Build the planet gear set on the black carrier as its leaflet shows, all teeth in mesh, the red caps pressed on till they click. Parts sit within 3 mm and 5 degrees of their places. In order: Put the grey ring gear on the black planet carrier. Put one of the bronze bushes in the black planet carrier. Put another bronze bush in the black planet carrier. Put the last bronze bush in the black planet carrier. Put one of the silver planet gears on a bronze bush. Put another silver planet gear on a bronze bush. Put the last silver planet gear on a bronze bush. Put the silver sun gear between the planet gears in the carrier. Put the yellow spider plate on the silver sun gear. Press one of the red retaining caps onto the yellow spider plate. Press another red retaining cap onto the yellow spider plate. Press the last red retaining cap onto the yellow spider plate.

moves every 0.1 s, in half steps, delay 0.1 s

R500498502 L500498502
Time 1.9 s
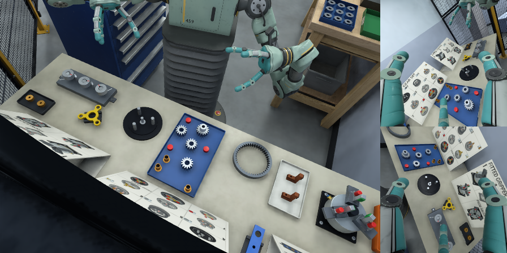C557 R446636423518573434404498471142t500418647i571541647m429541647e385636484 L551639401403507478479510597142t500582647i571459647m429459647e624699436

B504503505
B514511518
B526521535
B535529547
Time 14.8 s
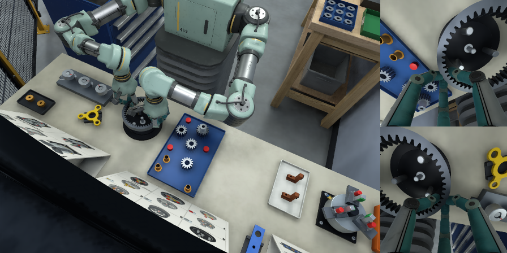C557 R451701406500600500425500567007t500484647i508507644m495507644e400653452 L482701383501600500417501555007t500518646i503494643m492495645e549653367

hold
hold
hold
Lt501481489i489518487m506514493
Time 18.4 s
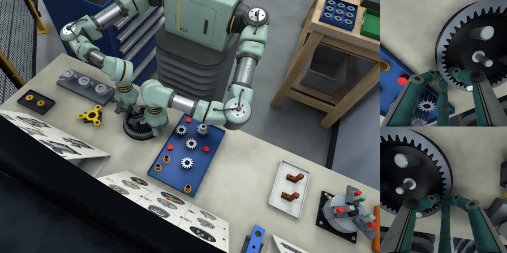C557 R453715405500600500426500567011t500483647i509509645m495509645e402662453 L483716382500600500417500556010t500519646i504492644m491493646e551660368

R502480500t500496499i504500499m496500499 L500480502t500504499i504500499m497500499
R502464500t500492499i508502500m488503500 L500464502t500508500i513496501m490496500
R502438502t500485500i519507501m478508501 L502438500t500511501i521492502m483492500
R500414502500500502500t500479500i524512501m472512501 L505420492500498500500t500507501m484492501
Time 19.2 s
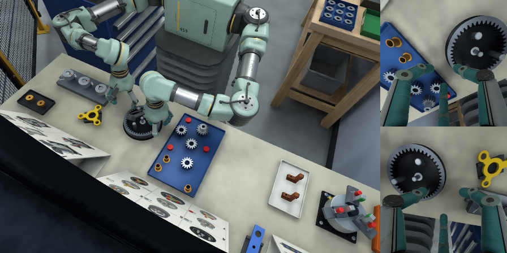C557 R448693405496600495425500567075t500454646i539523646m461523646e398647454 L486699373500600500415500553045t500530647i526485647m473485647e555647365

R389458512478500522500m499500500 L541492401500492502500
R381472513476500522500 L538500411500494500500
R377478513476500524500 L531512426500494500500
R377480515476500524500 L526522442
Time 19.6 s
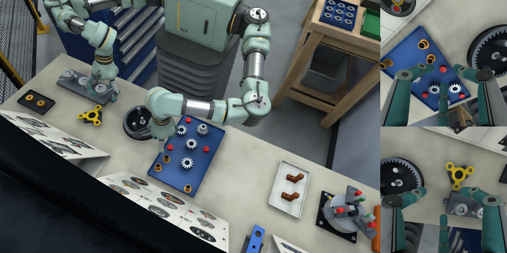C557 R427688407483597481425499567076t500454646i540523646m460523647e390640469 L492699357500600501413499549044t500530647i526485647m474485646e562645363

R379480513476500524500 L517532461498496500500
R385482512478500522500 L512534477e500532504
R395484512479500520500 L507530489e496530504
R405486511481500517500e485512573 L504522496e498522504
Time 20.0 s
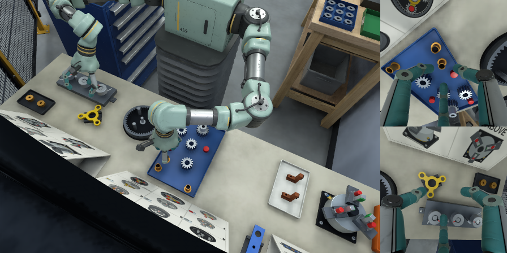C557 R407685409470590469425498567076t500454646i540523646m460523647e385639486 L494704351500600500412500548044t500530647i526485647m474485646e563649364

R417486510483500517500 L502514498
R428488507485500515500 L502506500
R440488506487500513500
R452490505489500509500
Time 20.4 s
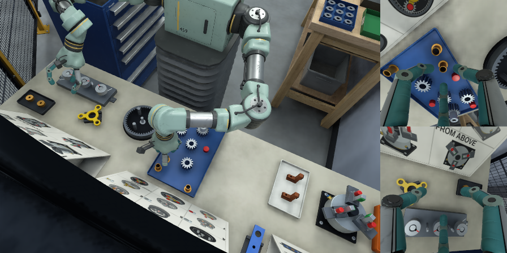C557 R393683411463584461426498567076t500454646i540523646m460523647e384641496 L493707351500600500412500548044t500530647i526485647m474485646e563650364

R466492504492500507500
R476494504494500506500
R488494501
hold
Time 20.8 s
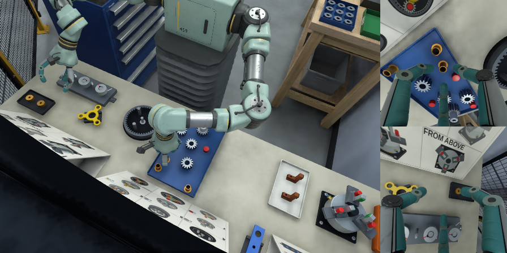C557 R387682411459581458426497567076t500454646i540523646m460523647e384641500 L494707351500600500412500548044t500530647i526485647m474485646e563650364

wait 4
R504496502 L504498502
R506496500 L506498502
R508496499
hold
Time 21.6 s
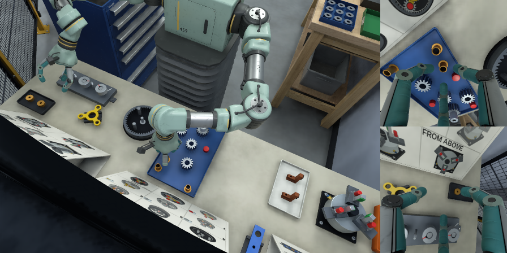C557 R387682411459581458426497567076t500454646i540523646m460523647e384641500 L494707351500600500412500548044t500530647i526485647m474485646e564650364

hold
hold
L504510502t500497500i498501500m502501500
L506522502t500494500i496503500m504502500
L506532502i496503500m504502500
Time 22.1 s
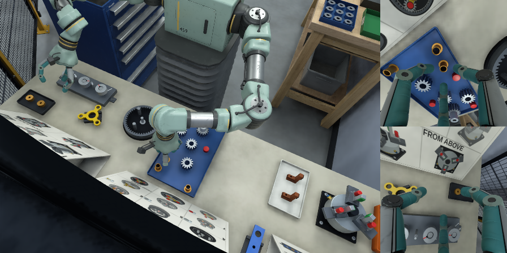C557 R388682411459581458426497567076t500454646i540523646m460523647e384641500 L494708351500600500412500548042t500529647i525485647m475485646e564651364

L504534502t500494500i496503500m504502500
L504528502t500495500i495502500m504502500
L502520502t500495500i495502500m504503500
L502510502t500495500i495502500m504503500
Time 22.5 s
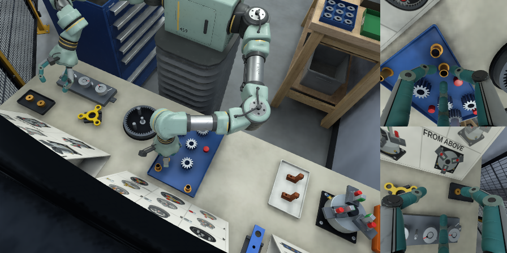C557 R388682411459581458426497567076t500454646i540523646m460523647e384641500 L495713351500600500412500548030t500521647i520488647m479488646e564655365

Lt500495500i496503500m504503500
Lt500495500i496503500m504502500
Lt500495500i496503500m504502500
Lt500494500i495503500m504502500
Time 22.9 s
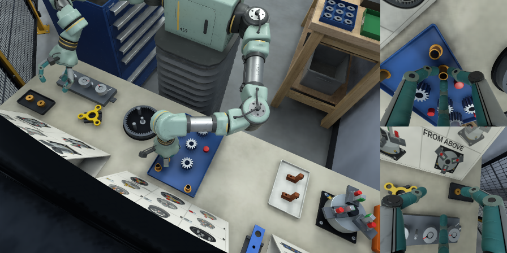C557 R388682411459581458426497567076t500454646i540523646m460523647e384641500 L494714351500600500412500548019t500516647i516491647m484491647e564655365

Lt500499500i499500500m504502500
Lt500497498i496502497m503502498
Lt500494496i491505494m508505495
Lt500490495i488507493m511506494
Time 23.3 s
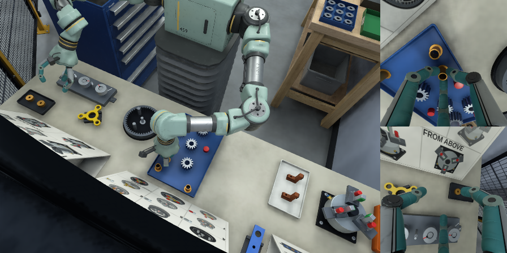C557 R388682411459581458426497567076t500454646i540523646m460523647e384641500 L494714351500600500412500548016t500514647i515491647m485491647e564655365

Lt500493497i491506496m509504496
hold
hold
L504484502
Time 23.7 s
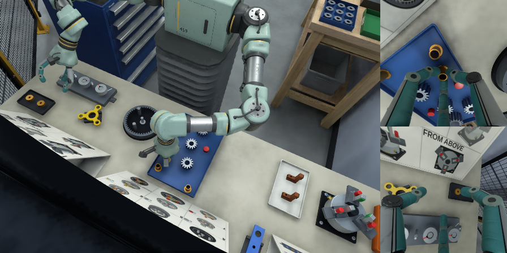C557 R388682411459581458426497567076t500454646i540523646m460523647e384641500 L494714351500600500412500548014t500513646i514492647m486492646e564655365

L504468502
L502446502
L498430504
L481420519
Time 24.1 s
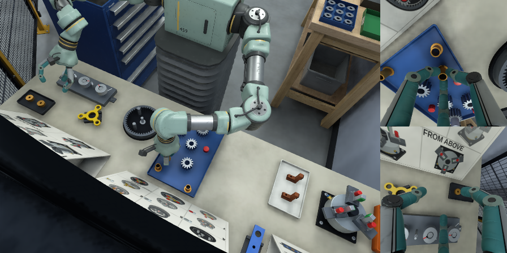C557 R388682411459581458426497567076t500454646i540523646m460523647e384641500 L495710351500600500412500548014t500513646i514492647m486492646e564652364

L461422539502500500500
L434444563e430476505
L417468576e417494512
L410488585e407510519
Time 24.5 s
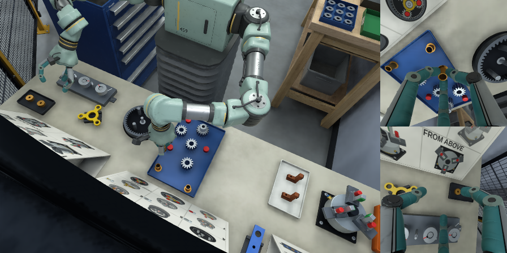C557 R388682411459581458426497567076t500454646i540523646m460523647e384641500 L487698358500600501412499548014t500513646i514492647m486492646e555645364

L410494585e407510523
L417496578e412504525
L425498572e420502526
L436498561e428506527
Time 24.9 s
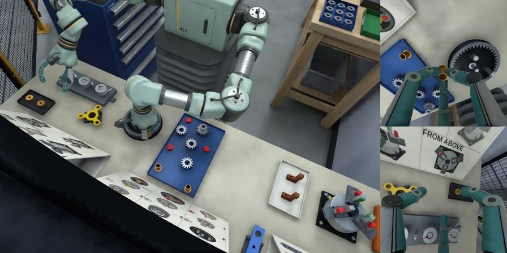C557 R388682411459581458426497567076t500454646i540523646m460523647e384641500 L472697372500600501412500548014t500513646i514492647m486492646e540646369

L444498554e436508527
L455500545e446508524
L465506537500500502500e457506519
L476508526
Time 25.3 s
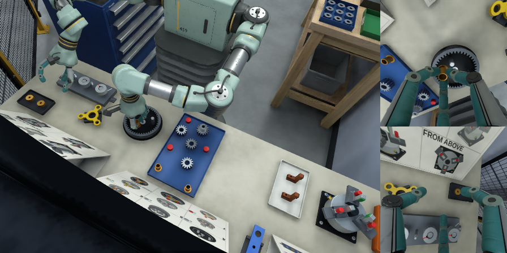C557 R388682411459581458426497567076t500454646i540523646m460523647e384641500 L462697381500600501412500548014t500513646i514492647m486492646e531647373

L485510515
L495506508
hold
hold
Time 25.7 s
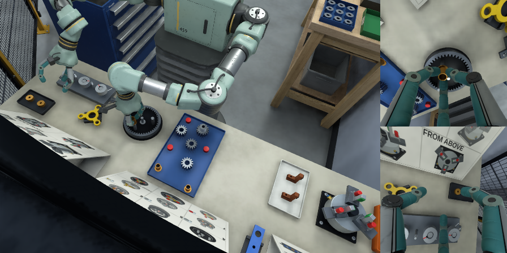C557 R388682411459581458426497567076t500454646i540523646m460523647e384641500 L459699384499600501412499548014t500513646i514492647m486492646e529648374

hold
L504500502
L504504502
L504508502
L504510502
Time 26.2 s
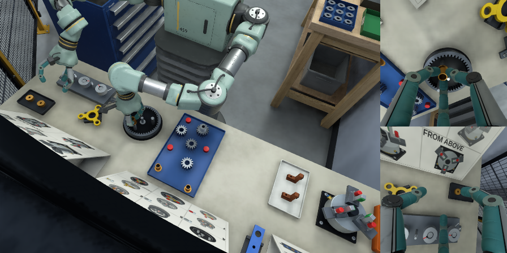C557 R388682411459581458426497567076t500454646i540523646m460523647e384641500 L459700384499600501412499548014t500513646i514492647m486492646e529648374

L504512502
L504512502
L504512502
L504512502
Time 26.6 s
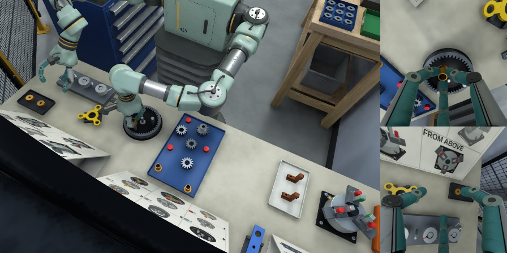C557 R388682411459581458426497567076t500454646i540523646m460523647e384641500 L459702384499600501412499548014t500513646i514492647m486492646e530650374

L504512502
L502512502
L502512502
L502512502i490505495m509505495
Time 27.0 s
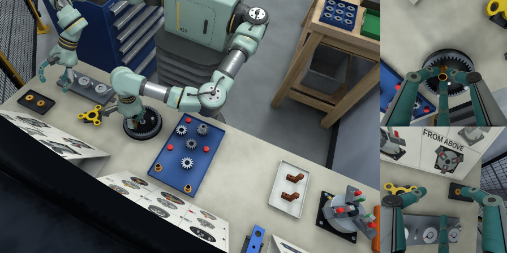C557 R388682411459581458426497567076t500454646i540523646m460523647e384641500 L460705384499600501412499548014t500513646i514492647m486492646e530652374

L502512502
L502512502
L502512502
L504510502
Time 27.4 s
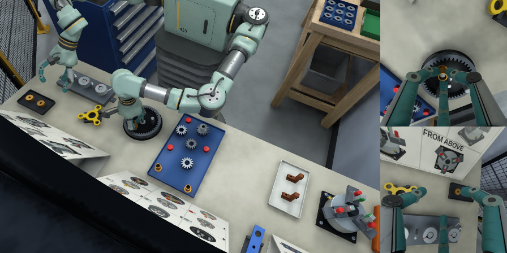C557 R388682411459581458426497567076t500454646i540523646m460523647e384641500 L459707384499600501412499548014t500513646i514492647m486492646e530653375

L504510502
L504510500
L502512500
L502512502
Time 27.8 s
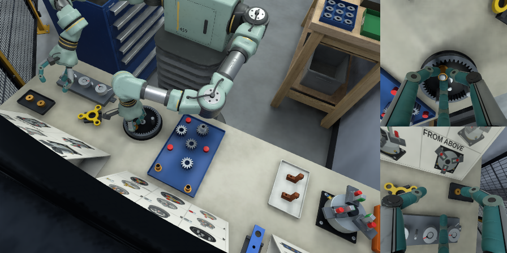C557 R388682411459581458426497567076t500454646i540523646m460523647e384641500 L460710384499600501412499548014t500513647i514492647m486492646e530655375

L502512502
L502512502
L502508502
hold
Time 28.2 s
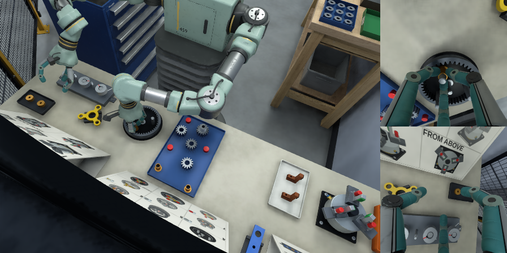C557 R388682411459581458426497567076t500454646i540523646m460523647e384641500 L459712384499600501412499548014t500513647i514492647m486492646e530656375

hold
L504498502t500494497i492505496m508503496
Lt500497499i496502499m504501499
Lt500501500i501500500m499500500
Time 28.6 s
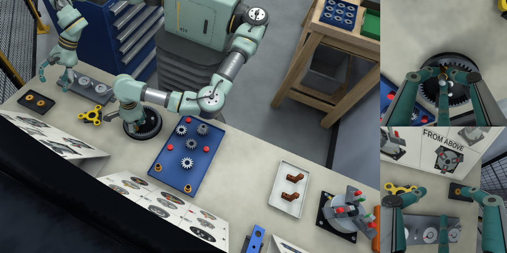C557 R388682411459581458426497567076t500454646i540523646m460523647e384641500 L459713384499600501412499548014t500513646i514492647m486492646e530656375

Lt500502500i501499500m498499500
Lt500503500i503498500m497499500
Lt500504500i504498500m497498500
Lt500511500i509494500m492495500
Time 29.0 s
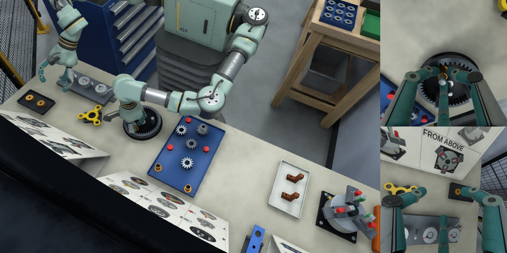C557 R388682411459581458426497567076t500454646i540523646m460523647e384641500 L460713384499600501412499548020t500516647i515491646m483490646e530656375

Lt500514500i515491500m490494500
L502498500i516491501m493496500
Li516491501
R502498500 Li514492502
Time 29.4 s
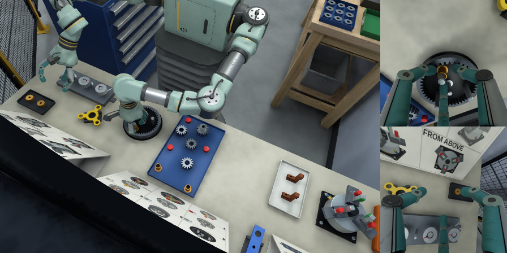C557 R388682411459581458426497567076t500454646i540523646m460523647e384641500 L459712384499600501412499548043t500530647i525486644m475485646e530656375

Li511494502
L502500500i509495502
L502488500i500500502
L504470500
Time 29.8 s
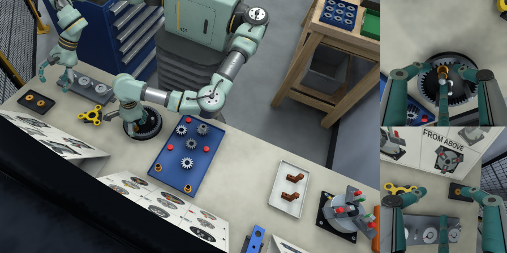C557 R388682411459581458426497567076t500454646i540523646m460523647e384641500 L459712384499600500412499548049t500530647i533481645m474485646e530656375

L508446495500494500500e496476496
L513426489500484500500i496502500e501464492
L524430470500472500500i496503500
L539446451500462500500t500499500i499501500
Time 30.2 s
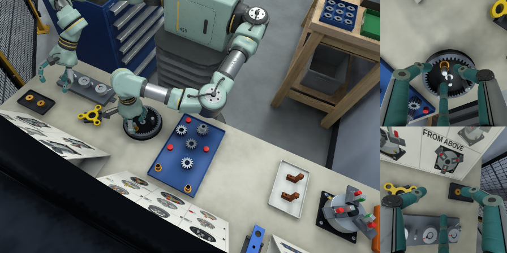C557 R388682411459581458426497567076t500454646i540523646m460523647e384641500 L461702382499600500409499541046t500530647i529483647m474485646e531650373

L547470434500456500500t500500499i497502500
L553486426500454500500t500500499
L555494424500452500500t500501500
L555496424500452500500t500500501
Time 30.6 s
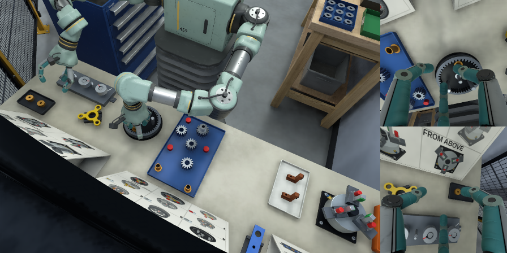C557 R388682411459581458426497567076t500454646i540523646m460523647e384641500 L469698369499600500401499515044t500530646i527485647m474485646e539648369

L555498424500452500500e541492485
L555498424500454498500
L557498424500454500500
L555498424500454500500
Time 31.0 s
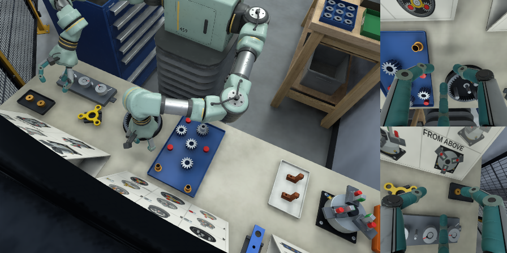C557 R388682411459581458426497567076t500454646i540523646m460523647e384641500 L477698356500600501401500487044t500530647i526485647m474485646e547647367

L553504426498454500500
L547514432498456500500
L538526449500464500500
L528536466500472500500
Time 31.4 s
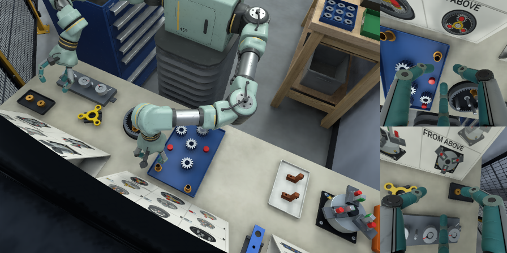C557 R388682411459581458426497567076t500454646i540523646m460523647e384641500 L485701344499600500407500462044t500530647i526485647m474485646e552648365

L515536483500484500500
L508530493e496512502
L504518500
hold
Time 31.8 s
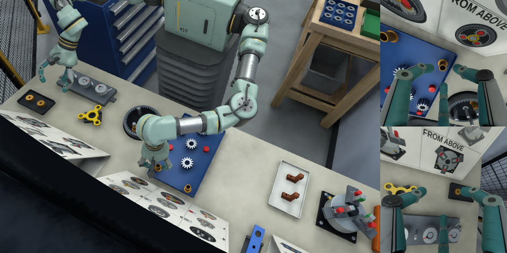C557 R388682411459581458426497567076t500454646i540523646m460523647e384641500 L486706341500600500410500456044t500530647i526485647m474485646e553651366

hold
hold
L506510504t500494500i496502500m504502500
L506522504
L506532504t500494500i496502500m504502500
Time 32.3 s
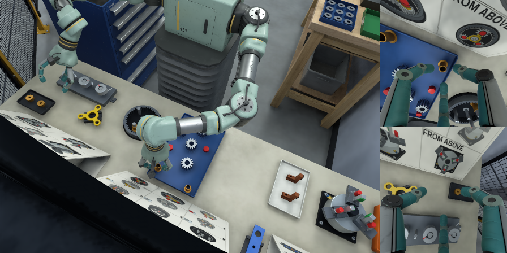C557 R388682411459581458426497567076t500454646i540523646m460523647e384641500 L486708341500600500410500456040t500527647i525486647m476486646e553652366

L506532504t500494500i496502500m504502500
L504528504t500494500i496502500m504502500
L504520504t500494500i496502500m504502500
L502510502t500494500i496503500m504503500
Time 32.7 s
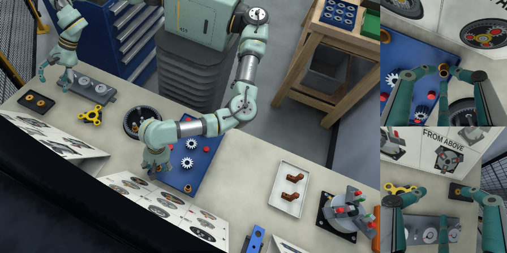C557 R388682411459581458426497567076t500454646i540523646m460523647e384641500 L487713342500600500410500456028t500520647i520488647m480488646e554655366

Lt500494500i496503500m504503500
Lt500494500i496503500m504503500
Lt500494500i495502500m504502500
Li495502500m504502500
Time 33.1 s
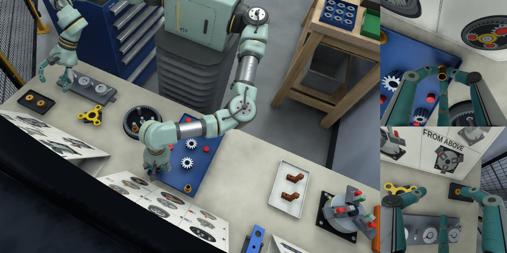C557 R388682411459581458426497567076t500454646i540523646m460523647e384641500 L487715342500600500410500456017t500513647i516491647m484491647e554656366

Lt500497498i496502498m503502498
L504498502t500493496i492505495m508505495
Lt500490494i487508492m513507492
hold
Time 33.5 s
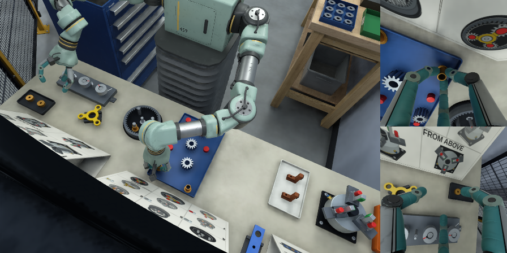C557 R388682411459581458426497567076t500454646i540523646m460523647e384641500 L487715342500600500410500456014t500511647i515491647m485492646e554656366

Lm512506494
hold
hold
L502484502
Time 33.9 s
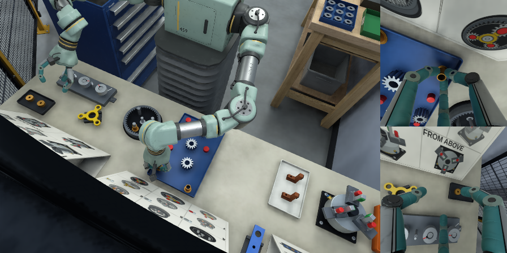C557 R388682411459581458426497567076t500454646i540523646m460523647e384641500 L487715342500600500410500456013t500511646i515492646m486492646e554656366

L502468502
L502444502
L503428508
L496418530
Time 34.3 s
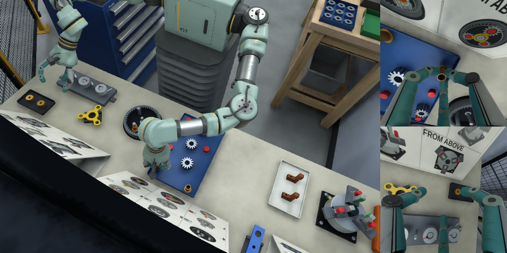C557 R388682411459581458426497567076t500454646i540523646m460523647e384641500 L487707342500600500410500456013t500511646i515492646m486492646e554651365

L490422561
L481444594
L476472614
L473490624e474516506
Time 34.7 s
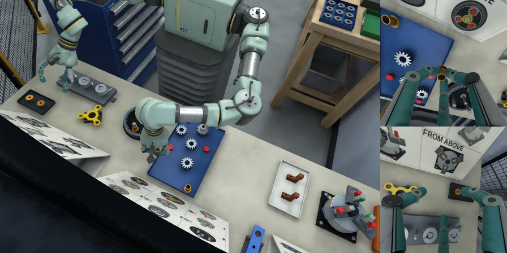C557 R388682411459581458426497567076t500454646i540523646m460523647e384641500 L484697355499600500410499456013t500511646i515492646m486492646e554646365

L475496624e471522508
L476498616e465524511
L480498606
L483498594i486506493m512505494e463508511
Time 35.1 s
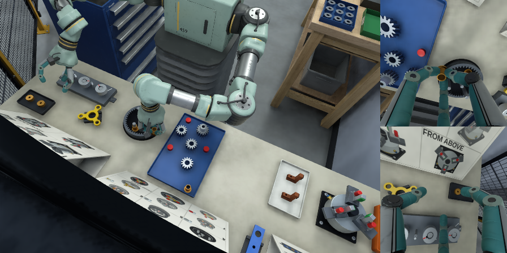C557 R388682411459581458426497567076t500454646i540523646m460523647e384641500 L480697375500600500410500456013t500511646i515492646m486492646e549650366

L484498581e467498508
L489502567
L492506553
L495508536
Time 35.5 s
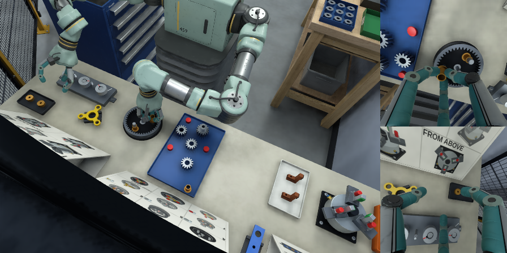C557 R388682411459581458426497567076t500454646i540523646m460523647e384641500 L478698388500600500410500456013t500511646i515491646m486492646e545650368

L498510524
hold
hold
hold
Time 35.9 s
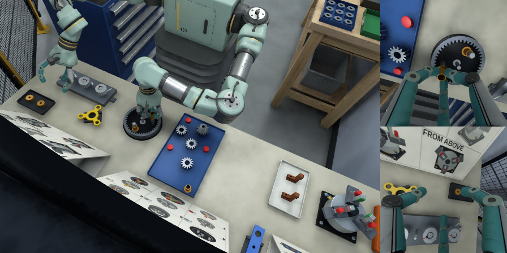C557 R388682411459581458426497567076t500454646i540523646m460523647e384641500 L477699391500600500410500456013t500511646i515491646m486492646e543652368

L502498502
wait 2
L502500502
L502504502t500492496m513504494
L502508502
L502510502
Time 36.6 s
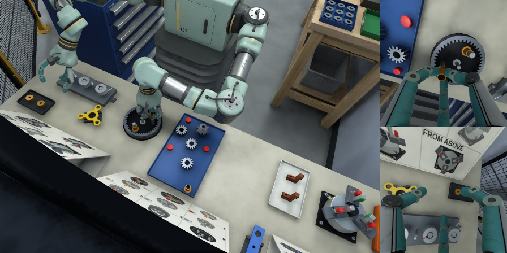C557 R388682411459581458426497567076t500454646i540523646m460523647e384641500 L477700391500600500410500456013t500511646i515491646m486492646e543652369

L502510502
L504510502
L504512502
L504512502
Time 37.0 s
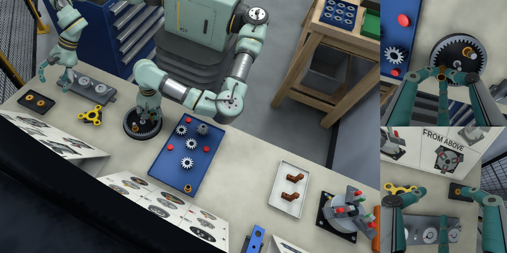C557 R388682411459581458426497567076t500454646i540523646m460523647e384641500 L477702391500600500410500456013t500511646i515491646m486491646e543654369

L502512502
L502512502
L502512502
L502512500
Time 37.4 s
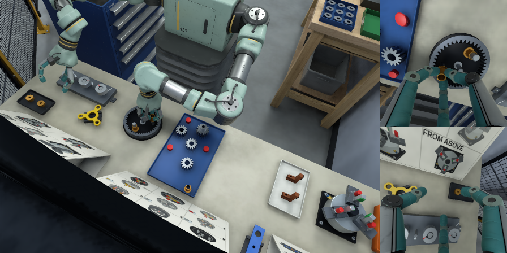C557 R388682411459581458426497567076t500454646i540523646m460523647e384641500 L477705391500600500410500456013t500511646i515491646m486491646e543656369

L502512500
L504512500
L504512502
L504512502
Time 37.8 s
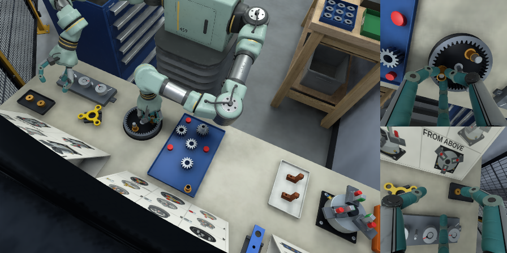C557 R388682411459581458426497567076t500454646i540523646m460523647e384641500 L477707391500600500410500456013t500511646i515491646m486491646e544657369

L502512502
L502512502
L502512502
L502512500
